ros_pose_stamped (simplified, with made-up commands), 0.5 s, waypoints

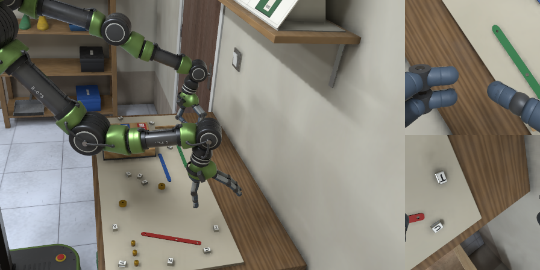R 696 -413 165, 47 -14 -87, 83 -26 49, 126, tips 0 -75 146, 12 74 147, -12 74 147. L 732 28 167, 15 -42 -90, -68 62 -40, 26, tips 0 22 129, 12 -21 130, -12 -21 130. Base. Camera 316 -1306 957, 28 81 -51, 96 -27 10
right_pose: {position: {x: 0.6963, y: -0.4126, z: 0.1653}, orientation: {x: 0.778, y: 0.574, z: 0.152, w: 0.204}}
right_gripper: {position: 0.1261}
right_thumb: {thumb_x: 0.0000, thumb_y: -0.0748, thumb_z: 0.1456}
right_index: {index_x: 0.0115, index_y: 0.0736, index_z: 0.1467}
right_middle: {middle_x: -0.0115, middle_y: 0.0736, middle_z: 0.1467}
left_pose: {position: {x: 0.7325, y: 0.0278, z: 0.1671}, orientation: {x: 0.374, y: -0.899, z: 0.227, w: 0.012}}
left_gripper: {position: 0.0255}
left_thumb: {thumb_x: 0.0000, thumb_y: 0.0219, thumb_z: 0.1293}
left_index: {index_x: 0.0115, index_y: -0.0207, index_z: 0.1305}
left_middle: {middle_x: -0.0115, middle_y: -0.0207, middle_z: 0.1305}
base: {forward: 0.0000, left: 0.0000, turn_left: 0.000}

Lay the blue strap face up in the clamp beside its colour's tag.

left_pose: {position: {x: 0.7272, y: -0.0132, z: 0.1442}, orientation: {x: 0.113, y: -0.951, z: 0.287, w: 0.003}}
left_gripper: {position: 0.0260}
left_thumb: {thumb_x: 0.0000, thumb_y: 0.0218, thumb_z: 0.1289}
left_index: {index_x: 0.0115, index_y: -0.0206, index_z: 0.1305}
left_middle: {middle_x: -0.0115, middle_y: -0.0206, middle_z: 0.1305}
base: {forward: 0.0000, left: -0.0001, turn_left: 0.000}
